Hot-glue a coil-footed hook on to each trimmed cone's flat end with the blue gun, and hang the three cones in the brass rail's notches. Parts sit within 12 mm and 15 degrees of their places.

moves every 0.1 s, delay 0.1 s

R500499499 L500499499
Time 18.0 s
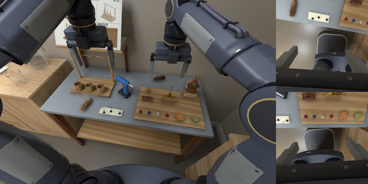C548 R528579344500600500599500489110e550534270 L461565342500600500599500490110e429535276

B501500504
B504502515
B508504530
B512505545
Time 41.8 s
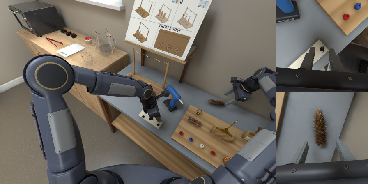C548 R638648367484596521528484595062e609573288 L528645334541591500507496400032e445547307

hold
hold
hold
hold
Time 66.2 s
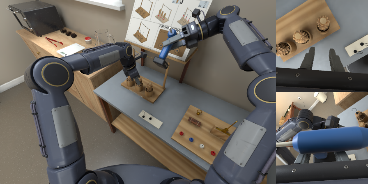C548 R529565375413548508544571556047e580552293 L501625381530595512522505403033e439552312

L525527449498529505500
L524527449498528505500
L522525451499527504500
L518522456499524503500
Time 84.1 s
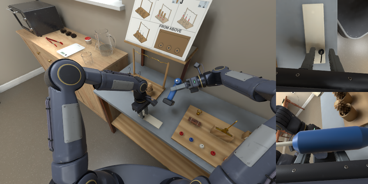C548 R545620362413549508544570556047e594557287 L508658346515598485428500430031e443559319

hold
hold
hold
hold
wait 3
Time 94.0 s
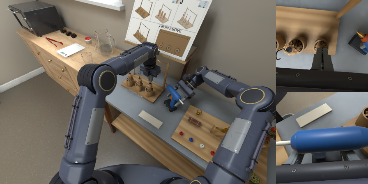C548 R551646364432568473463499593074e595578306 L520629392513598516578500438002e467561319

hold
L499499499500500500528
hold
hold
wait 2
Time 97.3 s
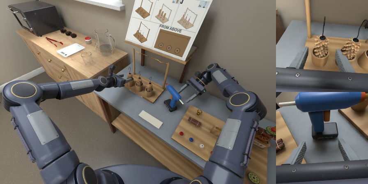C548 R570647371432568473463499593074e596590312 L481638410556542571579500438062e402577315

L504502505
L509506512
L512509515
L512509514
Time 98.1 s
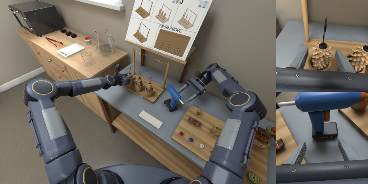C548 R570647371432568473463499593074e596590311 L488643419556542571578500438062e409583323

hold
L499498498500500500471
L499499499
hold
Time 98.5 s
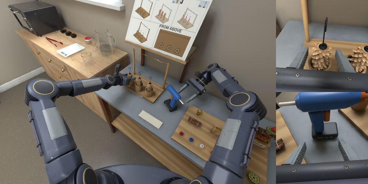C548 R570647371432568473463499593074e596590312 L488643419556543571578500438062e409583324

hold
hold
hold
hold
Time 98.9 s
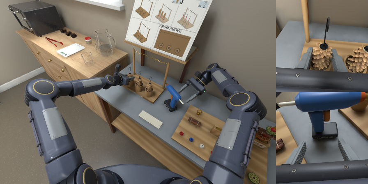C548 R570647371432568473463499593074e596590312 L488643419556542571578500438041e409583324

hold
L500497499
L500489499500500500490
L500480499
L500474499
L500474499
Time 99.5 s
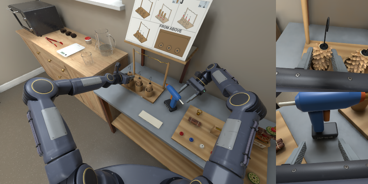C548 R570647371432568473463499593074e596590311 L488639419556543571578500438041e410580323

L500476499
L499479499
L500487499
hold
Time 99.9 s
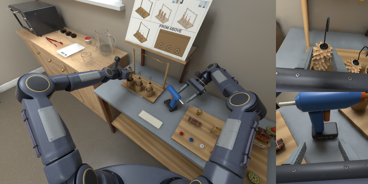C548 R570647371432568473463499593074e596590312 L488629419556543571579500438040e412572319

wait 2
L499499499
hold
L499499499
hold
L499499499
hold
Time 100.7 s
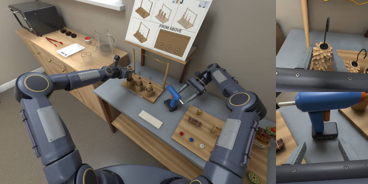C548 R570647371432568473463499593074e596590312 L488628419556543571579500438040e412572319

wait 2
L505498506
L511498514
L516501521
L519503525
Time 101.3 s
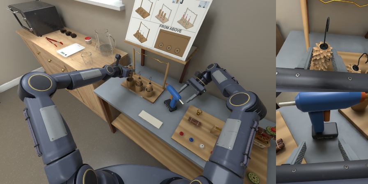C548 R570647371432568473463499593074e596590312 L490628422556543571578500438040e415573321

L519506525
L519509524
L518510522
L515509519
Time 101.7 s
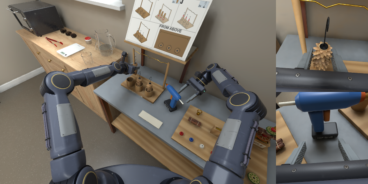C548 R570647371432568473463499593074e596590311 L498631433556543571578500438040e426579329

L513505517
L512502516
L511498513e521510508
L510496512e521508506
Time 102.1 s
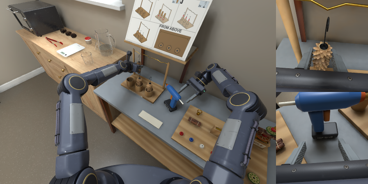C548 R570647371432568473463499593074e596590311 L505634441556543571578500438040e435585334

L507491509e517504504
L505487507e513501501
L502485502e508497500
L500485498e503494498
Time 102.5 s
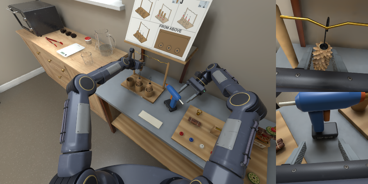C548 R570647371432568473463499593074e596590311 L508631446556543571578500438040e442587336

L495487495e497492497
L493491491e493491496
L492497490
L492502491
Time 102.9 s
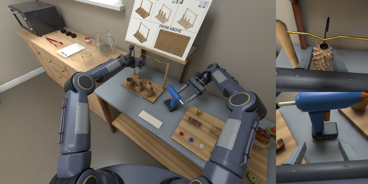C548 R570648371432568473463499593074e596590311 L507626444556543571579500438040e440583334

R499499499 L495506494
L498509496
L499509498
L499507498
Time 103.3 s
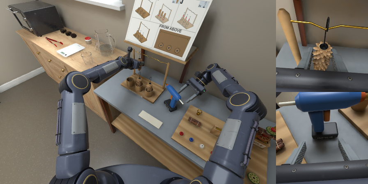C548 R570647371432568473463499593074e596590311 L505628442556543571579500438040e437582333

L500504499
L500503499500500500522
hold
hold
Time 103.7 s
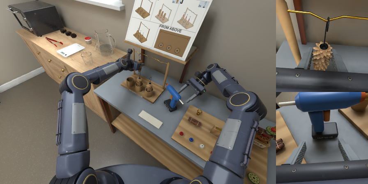C548 R570647371432568473463499593074e596590311 L505631442556543571579500438040e436583334

hold
hold
hold
hold
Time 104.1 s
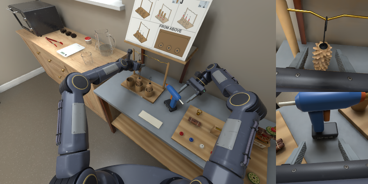C548 R570647371432568473463499593074e596590311 L505631442556543571579500438062e436584334

hold
L498499497
L491498487
L482496476
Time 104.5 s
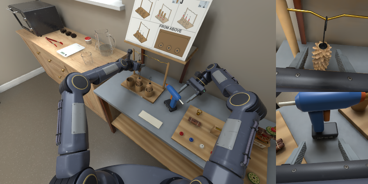C548 R569648371432568473463499593074e596590311 L505631442556543571578500438062e436583334

L475492468501501500500
L473489464
L471482458501503499500
L473480453500506499500
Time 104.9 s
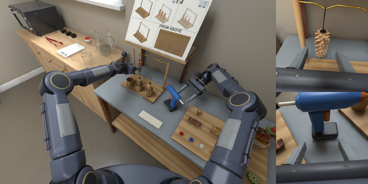C548 R570647371432568473463499593074e596590311 L495629429556542571578500438062e422576326

L480494448500509500500
L492512447500510500500
L509525457499510500500
L522529469500509500500
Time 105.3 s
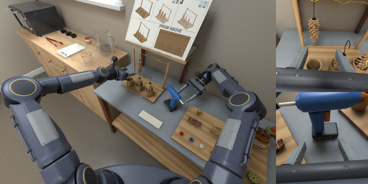C548 R570647371432568473463499593074e596590312 L487627409564542565571500430062e403573314

L524525480500506500500
L516516488500503500500
L509507493500502500500
hold
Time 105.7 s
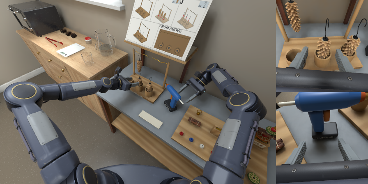C548 R570648371432568473463499593074e596590312 L495637399569542559565500424062e401580317

hold
hold
L505503505
L512507510
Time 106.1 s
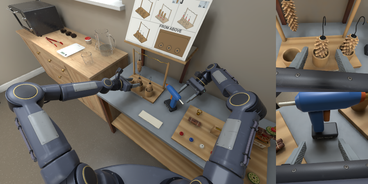C548 R570647371432568473463499593074e596590312 L496637399570542558564500423062e401581317

L515509512
L514508511
L513508511
L512506509
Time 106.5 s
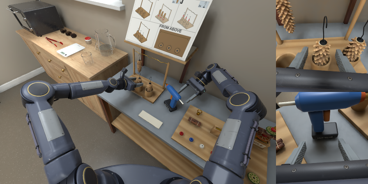C548 R570648371432568473463499593074e596590312 L502642404570542558564500423062e406584322

L507503505
hold
hold
L500499499500500500470
hold
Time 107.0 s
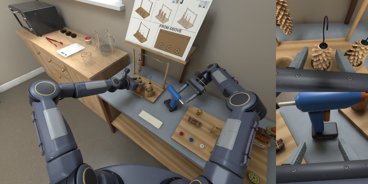C548 R570647371432568473463499593074e596590312 L505643406570542558564500423062e410586325

hold
hold
hold
hold
L500497499
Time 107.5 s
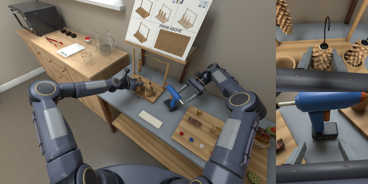C548 R570647371432568473463499593074e596590312 L505643406570542558564500423040e410586325

L500489499
L499480499
L499475499500500500490
L500474499
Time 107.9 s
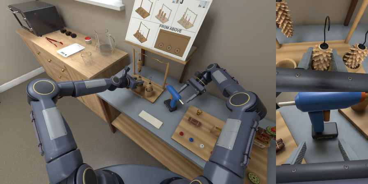C548 R570647371432568473463499593074e596590311 L505639406570542558564500423040e410582324

L500475499
L500479499
L499488499
hold
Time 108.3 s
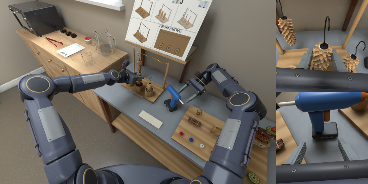C548 R570647371432568473463499593074e596590312 L505629406570542558564500423040e412575321

L500499499
hold
hold
hold
L504499506
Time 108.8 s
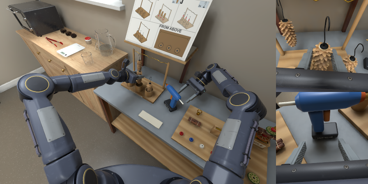C548 R570647371432568473463499593074e596590312 L505628406570542558564500423040e412574320

L510499513
L516500520
L519502524
L519506525
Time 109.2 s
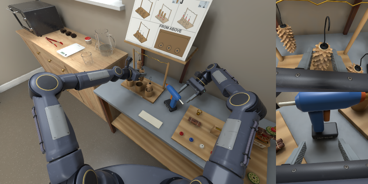C548 R570647371432568473463499593074e596590312 L510628413570542558564500423040e417576324

L519509524
L517510522
L515510520
L513505517
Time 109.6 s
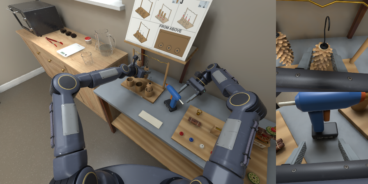C548 R569648371432568473463499593074e596590311 L518633423570542558564500423040e428582331

L512501515
L511498513
L510496512
L508491510
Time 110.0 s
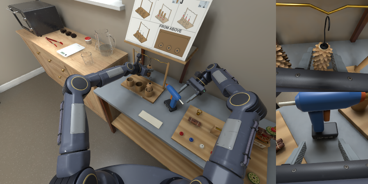C548 R570647371432568473463499593074e596590311 L524633430570542558564500423040e436587335

L504487506
L502485502
L499485499
L496487495
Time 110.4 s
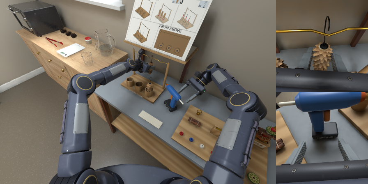C548 R569647371432568473463499593074e596590311 L526629432570542558564500423040e441587336

L493491491
L492497490
L493501490
L495506493
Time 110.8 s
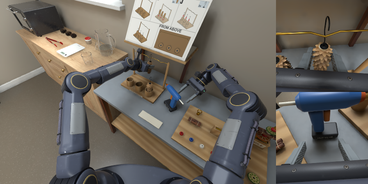C548 R570647371432568473463499593074e596590311 L523626429570542558564500423040e438583334

L497509497
L499509499
L499507499
L500505499
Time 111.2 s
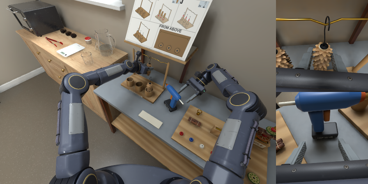C548 R570648371432568473463499593074e596590311 L523630428570542558564500423040e435584334

L499502499500500500522
L499500499
hold
hold
